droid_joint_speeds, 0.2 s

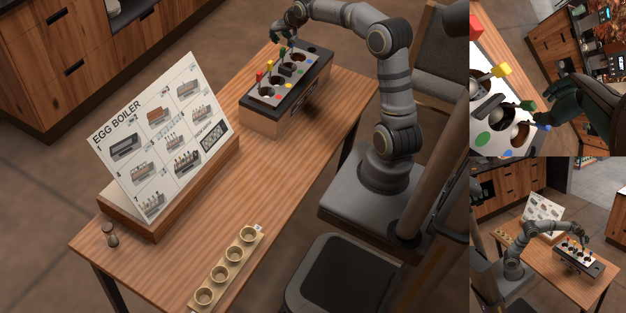R joints 39 24 15 87 -10 33 -27, 540 -249 231, -8 -31 -95, 100 -2 -7, 33, tips 12 17 105, 18 63 106, 3 63 105. Torso joints 547. Base. Camera -34 925 1180, 35 -54 -77, -84 -54 -1

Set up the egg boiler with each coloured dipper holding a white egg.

[0.01, -0.06, 0.02, -0.13, 0.04, 0.19, -0.03, 0.43, 0.000, -0.008, 0.000, -0.002, 0.008, 0.000, 0.000, 0.008, 0.000, 0.000, 0.000, 0.000, 0.00]
